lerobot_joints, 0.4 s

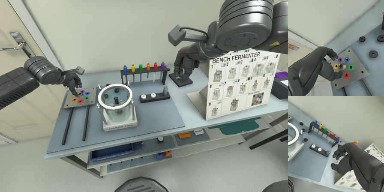R joints 144 59 -109 129 -93 82 -107, 414 -221 1054, 0 0 -100, 100 -9 0, 19, tips 15 30 125, 23 63 125, 6 64 126, -10 40 66, -21 39 60. L joints 87 45 -80 93 55 -70 51, 613 217 878, 0 1 -100, -100 0 0, 48, tips 15 -15 124, 24 -79 125, 6 -79 125, -10 -40 66, -22 -39 60. Torso joints 218. Base. Head -13 41. Camera 132 -19 1303, 65 -16 -74, -22 -98 2
{"right_j1.pos": 143.6, "right_j2.pos": 59.5, "right_j3.pos": -108.7, "right_j4.pos": 129.1, "right_j5.pos": -93.4, "right_j6.pos": 82.0, "right_j7.pos": -106.6, "right_grip.pos": 20, "right_thumb_x.pos": 15.5, "right_thumb_y.pos": 29.7, "right_thumb_z.pos": 124.5, "right_index_x.pos": 23.3, "right_index_y.pos": 63.5, "right_index_z.pos": 125.3, "right_middle_x.pos": 6.0, "right_middle_y.pos": 64.2, "right_middle_z.pos": 125.7, "right_ring_x.pos": -9.8, "right_ring_y.pos": 40.0, "right_ring_z.pos": 65.7, "right_little_x.pos": -21.4, "right_little_y.pos": 38.7, "right_little_z.pos": 59.8, "left_j1.pos": 87.1, "left_j2.pos": 44.7, "left_j3.pos": -79.7, "left_j4.pos": 92.8, "left_j5.pos": 54.9, "left_j6.pos": -69.5, "left_j7.pos": 51.5, "left_grip.pos": 50, "left_thumb_x.pos": 15.2, "left_thumb_y.pos": -15.4, "left_thumb_z.pos": 124.1, "left_index_x.pos": 23.5, "left_index_y.pos": -78.8, "left_index_z.pos": 125.3, "left_middle_x.pos": 6.1, "left_middle_y.pos": -78.6, "left_middle_z.pos": 124.8, "left_ring_x.pos": -9.8, "left_ring_y.pos": -40.2, "left_ring_z.pos": 66.5, "left_little_x.pos": -21.5, "left_little_y.pos": -39.0, "left_little_z.pos": 60.0, "t1.pos": 217.8, "forward.pos": 0.0, "left.pos": 0.0, "turn_left.pos": 0.0, "pan.pos": -12.6, "tilt.pos": 41.3}

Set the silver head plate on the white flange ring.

{"right_j1.pos": 143.5, "right_j2.pos": 59.3, "right_j3.pos": -108.7, "right_j4.pos": 128.9, "right_j5.pos": -93.3, "right_j6.pos": 82.0, "right_j7.pos": -106.6, "right_grip.pos": 20, "right_thumb_x.pos": 15.4, "right_thumb_y.pos": 29.8, "right_thumb_z.pos": 124.5, "right_index_x.pos": 23.3, "right_index_y.pos": 63.4, "right_index_z.pos": 125.3, "right_middle_x.pos": 6.0, "right_middle_y.pos": 64.2, "right_middle_z.pos": 125.7, "right_ring_x.pos": -9.9, "right_ring_y.pos": 40.2, "right_ring_z.pos": 65.4, "right_little_x.pos": -21.2, "right_little_y.pos": 38.6, "right_little_z.pos": 59.9, "left_j1.pos": 86.6, "left_j2.pos": 44.7, "left_j3.pos": -79.9, "left_j4.pos": 92.7, "left_j5.pos": 54.5, "left_j6.pos": -69.1, "left_j7.pos": 51.7, "left_grip.pos": 43, "left_thumb_x.pos": 15.2, "left_thumb_y.pos": -21.4, "left_thumb_z.pos": 124.1, "left_index_x.pos": 23.5, "left_index_y.pos": -72.8, "left_index_z.pos": 125.3, "left_middle_x.pos": 6.1, "left_middle_y.pos": -73.7, "left_middle_z.pos": 124.8, "left_ring_x.pos": -9.9, "left_ring_y.pos": -40.3, "left_ring_z.pos": 66.5, "left_little_x.pos": -21.0, "left_little_y.pos": -39.5, "left_little_z.pos": 59.2, "t1.pos": 217.8, "forward.pos": 0.0, "left.pos": 0.0, "turn_left.pos": 0.0, "pan.pos": -12.5, "tilt.pos": 41.3}
